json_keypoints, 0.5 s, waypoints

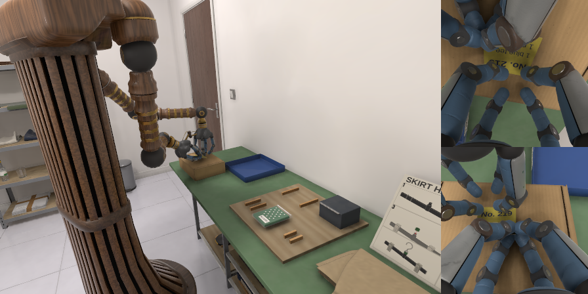R 633 99 114, 74 -27 -62, -65 -52 -56, 0, tips 0 -10 178, 9 2 178, 2 8 178, -10 0 178. L 717 123 112, -2 1 -100, -59 81 2, 34, tips 0 27 179, 26 0 178, 0 -27 178, -26 0 178. Base. Camera -478 -1098 710, 71 63 -32, 64 -76 -8
{"right": {"points": [543.9, 130.9, 188.2, 639.3, 104.1, 119.9, 626.3, 93.7, 108.7], "thumb": [0.0, -10.1, 178.2], "index": [9.0, 2.1, 178.2], "middle": [1.8, 8.2, 177.7], "ring": [-10.4, 0.4, 177.7]}, "left": {"points": [719.5, 122.2, 232.4, 701.3, 144.6, 112.8, 733.0, 101.4, 111.9], "thumb": [0.0, 26.7, 178.9], "index": [26.0, 0.1, 178.3], "middle": [-0.3, -26.5, 178.4], "ring": [-26.5, 0.2, 178.5]}, "base": [0.0, 0.0, 0.000]}

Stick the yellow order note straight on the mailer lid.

{"right": {"points": [545.6, 130.2, 188.3, 641.0, 103.3, 119.9, 628.0, 92.9, 108.8], "thumb": [3.0, 6.1, 168.3], "index": [-14.0, -2.9, 162.2], "middle": [-1.0, -13.5, 163.0], "ring": [11.6, 3.4, 162.7]}, "left": {"points": [717.8, 122.7, 212.9, 699.4, 145.2, 93.4, 731.3, 101.9, 92.5], "thumb": [0.0, 26.8, 178.9], "index": [26.4, 0.1, 178.4], "middle": [-0.3, -26.9, 178.5], "ring": [-26.9, 0.2, 178.6]}, "base": [-0.2, 0.0, 0.000]}
